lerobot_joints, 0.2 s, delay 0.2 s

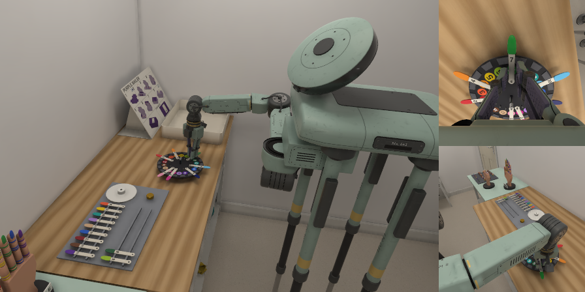R joints 96 107 -95 101 -72 81 124, 590 -352 55, 2 4 -100, -86 52 0, 17. Torso joints 618. Base. Camera 358 928 853, 7 -86 -50, -99 -12 7
{"j1.pos": 96.0, "j2.pos": 106.8, "j3.pos": -94.5, "j4.pos": 101.0, "j5.pos": -72.3, "j6.pos": 81.0, "j7.pos": 124.2, "grip.pos": 14, "t1.pos": 618.0, "forward.pos": 0.0, "left.pos": 0.0, "turn_left.pos": 0.0}

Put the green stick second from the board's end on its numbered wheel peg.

{"j1.pos": 94.7, "j2.pos": 109.3, "j3.pos": -90.1, "j4.pos": 104.1, "j5.pos": -68.7, "j6.pos": 83.8, "j7.pos": 120.6, "grip.pos": 14, "t1.pos": 618.0, "forward.pos": -0.1, "left.pos": -0.2, "turn_left.pos": 0.0}
